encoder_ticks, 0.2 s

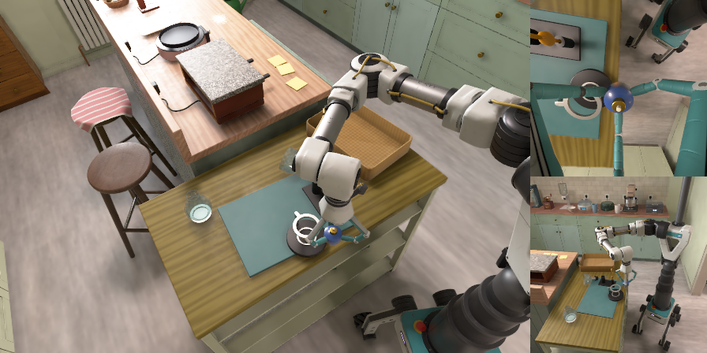R joints 81 60 -81 119 -96 92 151, 410 -203 94, 0 0 -100, 4 100 0, 41, tips 0 -27 167, 24 14 167, -24 14 167. Torso joints 334. Base. Camera 566 226 955, 0 -62 -78, -99 11 -9
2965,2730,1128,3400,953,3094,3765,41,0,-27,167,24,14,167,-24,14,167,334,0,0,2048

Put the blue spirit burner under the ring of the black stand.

2923,2720,1088,3393,899,3038,3848,27,0,-19,163,14,8,163,-14,8,163,334,0,0,2048
